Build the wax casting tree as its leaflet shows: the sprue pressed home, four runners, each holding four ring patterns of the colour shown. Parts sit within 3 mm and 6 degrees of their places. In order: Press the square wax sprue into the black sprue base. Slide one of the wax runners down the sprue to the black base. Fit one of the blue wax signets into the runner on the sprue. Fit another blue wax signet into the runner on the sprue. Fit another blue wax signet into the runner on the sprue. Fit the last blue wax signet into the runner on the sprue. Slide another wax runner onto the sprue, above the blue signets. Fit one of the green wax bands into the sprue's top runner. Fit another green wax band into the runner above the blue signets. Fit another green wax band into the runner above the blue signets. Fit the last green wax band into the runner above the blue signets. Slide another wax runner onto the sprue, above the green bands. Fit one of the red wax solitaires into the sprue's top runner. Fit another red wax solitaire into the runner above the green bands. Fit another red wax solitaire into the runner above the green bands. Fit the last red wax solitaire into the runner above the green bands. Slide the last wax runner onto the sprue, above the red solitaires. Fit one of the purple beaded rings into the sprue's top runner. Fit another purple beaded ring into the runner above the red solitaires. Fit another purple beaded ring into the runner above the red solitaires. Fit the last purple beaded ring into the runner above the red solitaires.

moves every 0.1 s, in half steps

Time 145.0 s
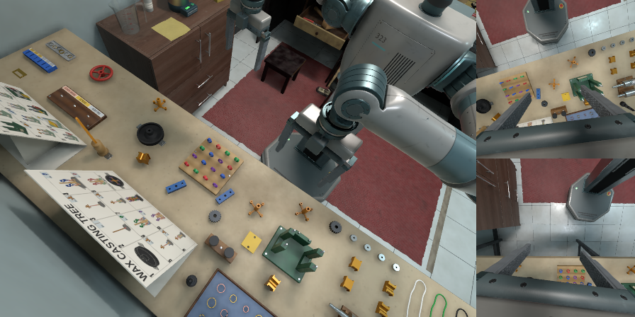C561 R522640425500600500573500431128e529546509 L558629315500600500572500431128e639580293

R504500500 L504502500
B503498502
R503500502 B512494507
L502502501 B523488513
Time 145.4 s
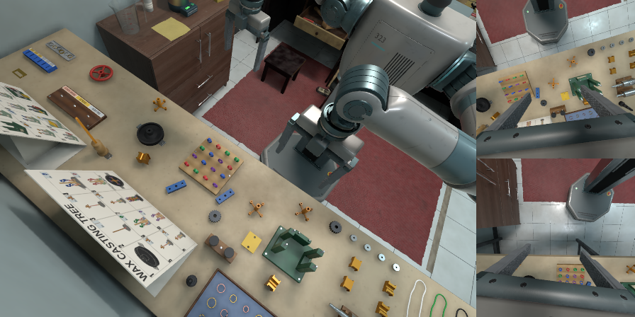C561 R520639423500600500574500432128e526546507 L557628313500600499573500432128e638581292

B533482518
B541478522
B546476525
B547476525
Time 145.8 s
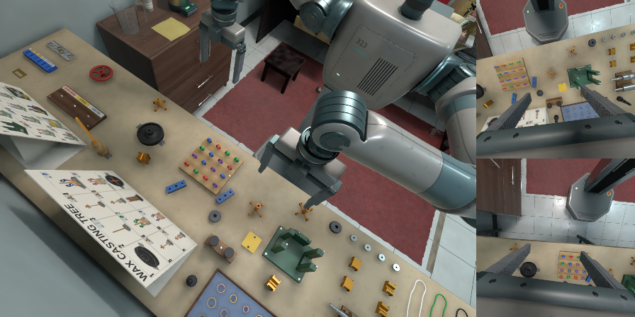C561 R500640405501600500578500437128e504546492 L545629298501600500578499437128e629581284

B544477524
B538480521
B530484517
B519489511
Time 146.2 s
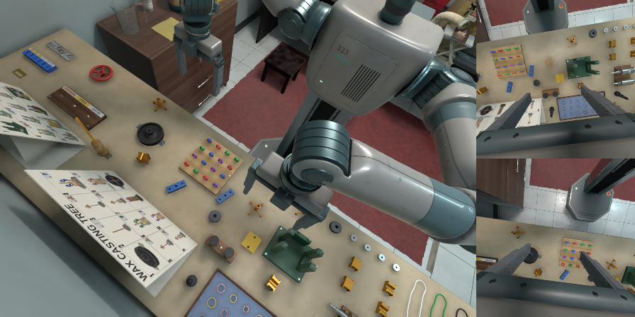C561 R486640390500600500581500442128e483546476 L537629286501600500581499442128e622580276

B508496505
hold
hold
hold
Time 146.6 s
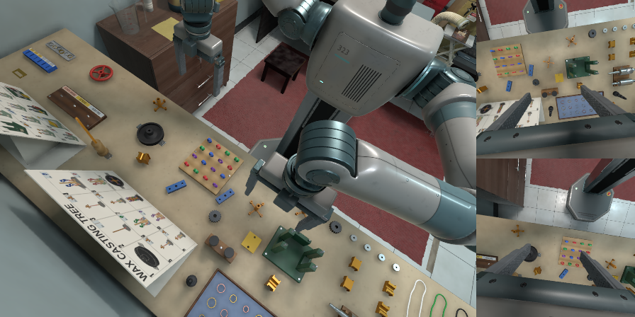C561 R487639390500600500582500442128e481546474 L538628286500600500581500442128e621580275

hold
hold
hold
hold
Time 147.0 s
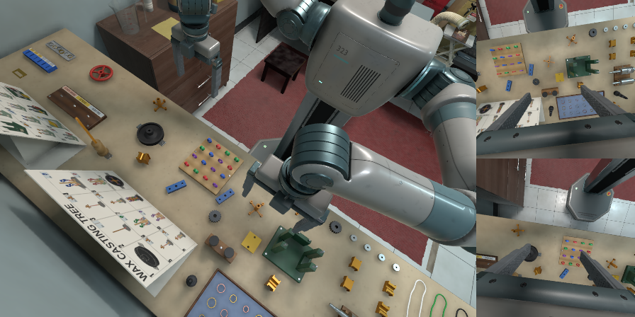C561 R485640389500600500582500442128e481546473 L537629285501600500581499442128e620581275

hold
R500504476493500505460 L516512475497498503460e508498497
R493508444485500511460 L525524443493494505460e525496490
R486510406477500517460 L538538403489490507460e547508479
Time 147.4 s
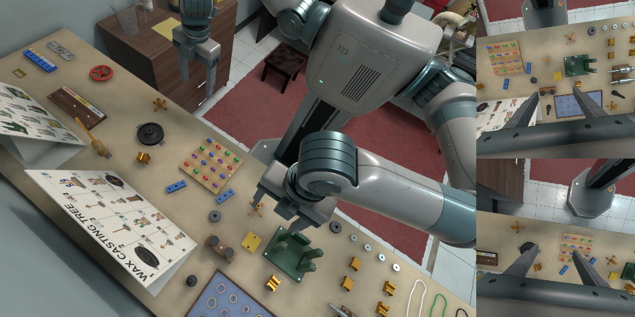C561 R485641385497600496582500442087e480545471 L539631281499600498582499443088e623579274

R483510378469500524460 L548546376487488510460
R482510361462500526460 L556552361485486511466
R481512353461498527486 L559554353484486510500
R481512353458498527500e489490380 L558554355484486510500
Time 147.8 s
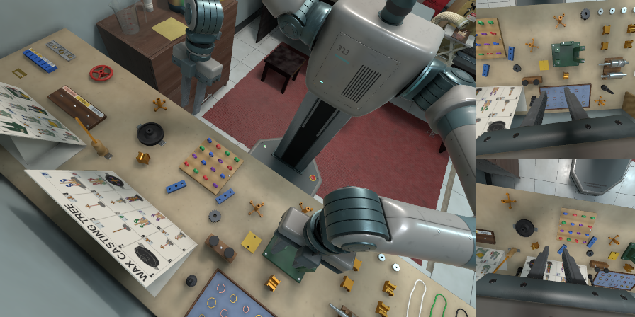C561 R481642363483596478582501442035e480540458 L547639258494599490586500450045e635583269

R482512358459498526500e474518386 L557556354484486510500
R488508379465498523500e470532403 L558556352482486508500
R492506404472498518500 L558556352481486510500
R497502439 L558556352479486509500e526556488
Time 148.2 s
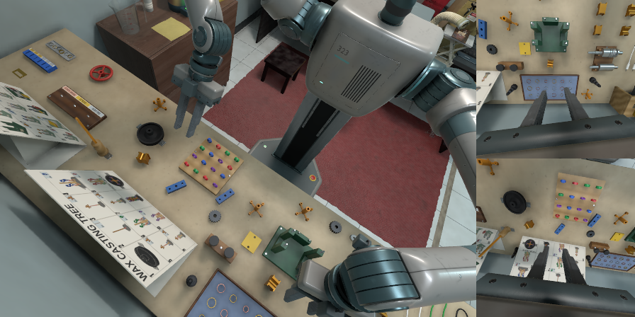C561 R478644344472588462582501443035e477542445 L555648234491598481590500457045e646589266

R500500469488500505500 L559554353479486509500e523554491
L559554353481484507500
L559556353481484507500
L555564358481486507500
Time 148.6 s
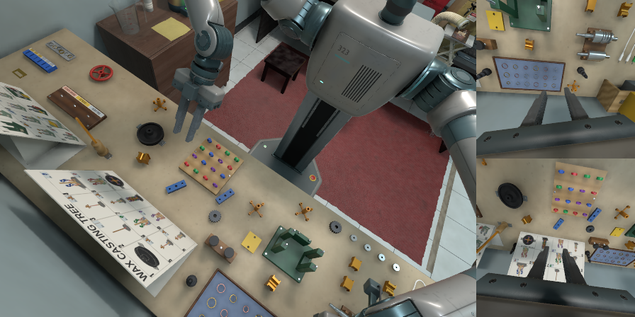C561 R478644341471587459582500443035e476543443 L563655214489595472593500463045e652595264

R500502503 L552572365481486507500
L547586380481486507500
L544596393481486507500
L538608409479486506500
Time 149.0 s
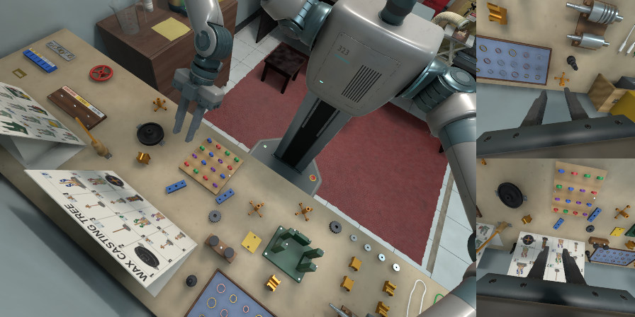C561 R478644341471586459582500443035e476543443 L570668193488592462596500471045e654603264

L531614424480488504500
L524604441483490504500
L518586457486492504500
L511556478
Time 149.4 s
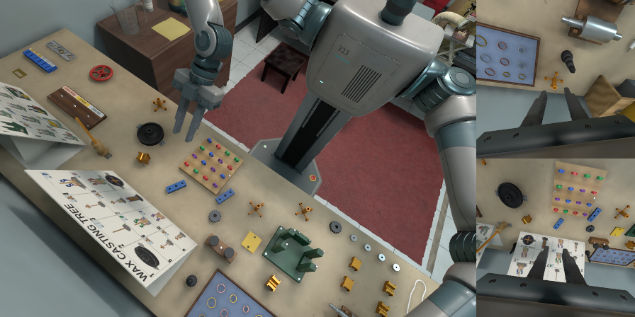C561 R478644341471586459582500443035e476543443 L575686181489587453597500477045e653612264

L505530491495496503500
hold
hold
hold
hold
